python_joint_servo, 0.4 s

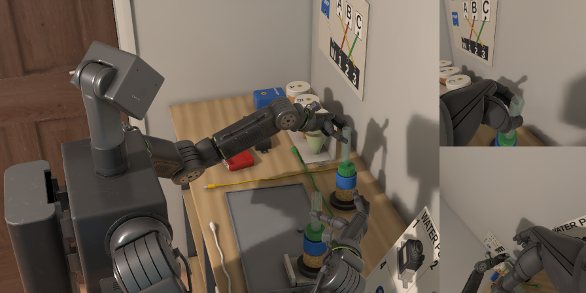R joints 18 29 -12 117 -88 42 -139, 488 -62 1164, -13 99 1, 98 13 15, 81, tips 13 -10 103, 18 89 104, 3 90 105, -11 90 102, -24 88 86. L joints 39 33 -11 79 27 -53 74, 710 357 1042, 61 -50 -62, -63 -77 1, 19, tips 13 -24 104, 20 -55 105, 5 -56 105, -9 -35 47, -18 -35 43. Torso joints 778. Camera -10 -1100 2014, 21 83 -52, 96 -27 -5
right.servo_j([0.322, 0.500, -0.217, 2.048, -1.530, 0.725, -2.418])
right.gripper.move(0.081)
right.move_thumb(0.013, -0.010, 0.103)
right.move_index(0.018, 0.089, 0.104)
right.move_middle(0.003, 0.090, 0.105)
right.move_ring(-0.011, 0.090, 0.102)
right.move_little(-0.024, 0.088, 0.086)
left.servo_j([0.675, 0.576, -0.197, 1.371, 0.479, -0.927, 1.289])
left.gripper.move(0.019)
left.move_thumb(0.013, -0.024, 0.104)
left.move_index(0.020, -0.055, 0.105)
left.move_middle(0.005, -0.056, 0.105)
left.move_ring(-0.009, -0.035, 0.047)
left.move_little(-0.018, -0.035, 0.043)
torso.move(0.778)

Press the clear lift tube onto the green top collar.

right.servo_j([0.322, 0.500, -0.217, 2.047, -1.529, 0.725, -2.420])
left.servo_j([0.704, 0.565, -0.205, 1.317, 0.477, -0.903, 1.271])
left.gripper.move(0.004)
left.move_thumb(0.014, -0.037, 0.100)
left.move_index(0.019, -0.049, 0.104)
left.move_middle(0.005, -0.049, 0.103)
left.move_ring(-0.009, -0.036, 0.047)
